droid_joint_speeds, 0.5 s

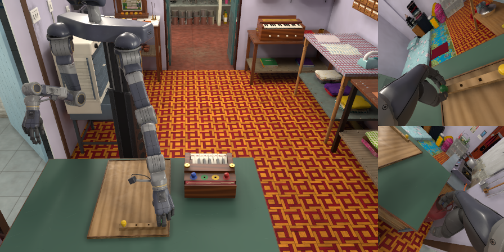R joints -34 10 32 114 12 -89 -26, 440 -118 998, 0 0 -100, 86 50 0, 64, tips 15 7 125, 24 86 125, 6 86 125, -10 40 66, -22 39 59. L joints 47 50 -17 31 12 -43 2, 559 615 876, 0 -1 -100, -77 -64 1, 15, tips 15 -31 124, 24 -61 125, 7 -60 125, -10 -40 65, -21 -39 59. Torso joints 709. Base. Camera 1244 1050 1890, -75 -34 -56, -41 91 0

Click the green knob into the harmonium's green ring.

[0.00, 0.00, 0.00, 0.00, 0.00, 0.00, 0.00, 0.33, 0.000, 0.000, 0.000, 0.000, 0.000, 0.000, 0.000, 0.000, 0.000, 0.000, 0.000, 0.000, 0.000, 0.000, 0.000, 0.01, 0.00, 0.00, 0.05, -0.01, -0.05, 0.01, 1.00, 0.000, -0.007, -0.003, 0.000, 0.007, -0.002, -0.002, 0.006, -0.003, 0.000, 0.000, -0.008, 0.001, 0.001, -0.007, 0.000, 0.000, 0.000, 0.000]
